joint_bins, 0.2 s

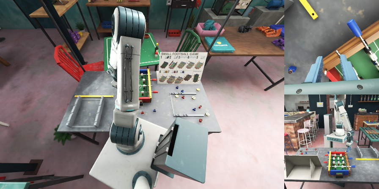R joints 77 36 29 125 -37 28 -11, 307 -321 136, 0 0 -100, -14 -99 0, 34. Torso joints 593. Base. Head -67 56. Camera -49 85 813, 22 -52 -83, -92 -39 0

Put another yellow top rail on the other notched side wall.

102 148 128 112 110 131 118 79 128 128 128 128 128 128
